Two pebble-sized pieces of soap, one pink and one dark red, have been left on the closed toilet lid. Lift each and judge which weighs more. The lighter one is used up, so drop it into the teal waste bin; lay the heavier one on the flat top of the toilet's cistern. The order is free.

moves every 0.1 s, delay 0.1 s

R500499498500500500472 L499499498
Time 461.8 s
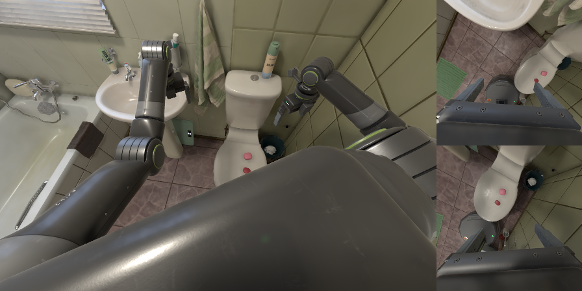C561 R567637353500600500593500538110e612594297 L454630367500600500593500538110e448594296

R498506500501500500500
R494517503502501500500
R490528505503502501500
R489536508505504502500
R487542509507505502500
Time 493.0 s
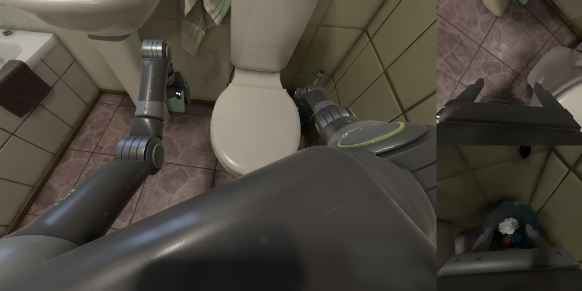C561 R616674418527578557591500458072e586602320 L454630367500600500593500538110e448593296

R501465502493500502500
R501459503492500503500
R501457503492500504500
R501460502493500503500
R501465502494500503500
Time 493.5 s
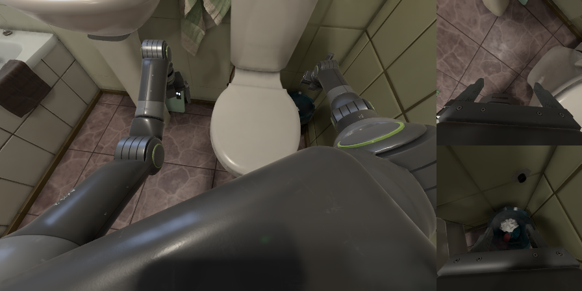C561 R617656420522585547591500458072e592595323 L454630367500600500593500538110e448593296

R501472501495500502500
R501479500496500501500
R500488500498500501500
hold
hold
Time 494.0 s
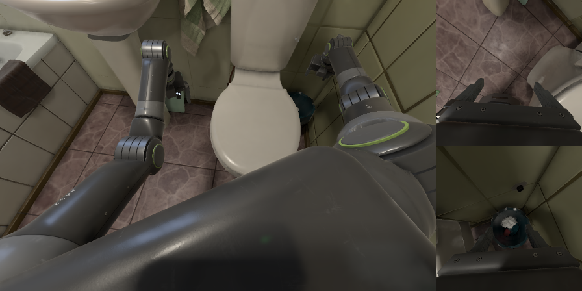C561 R617643421519590540591500458072e594587327 L454630367500600500593500538110e448593296

hold
hold
hold
hold
hold
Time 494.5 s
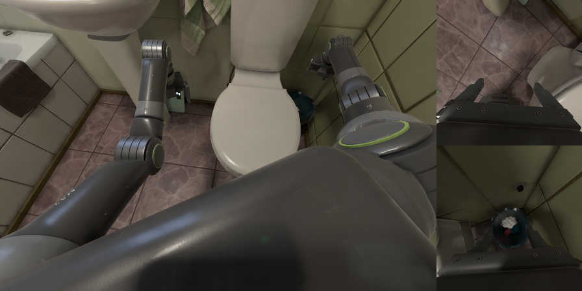C561 R617643421519590540591500458072e594587327 L454630367500600500593500538110e448593296

hold
hold
hold
hold
hold
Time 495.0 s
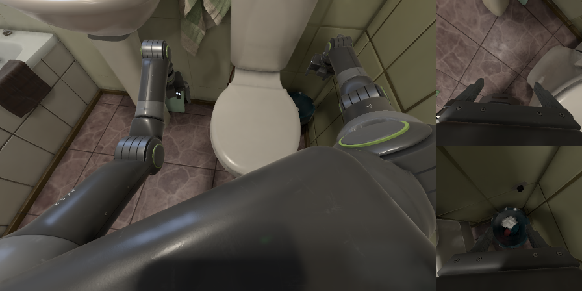C561 R617643421519590540591500458072e594587327 L454630367500600500593500538110e448593296

done
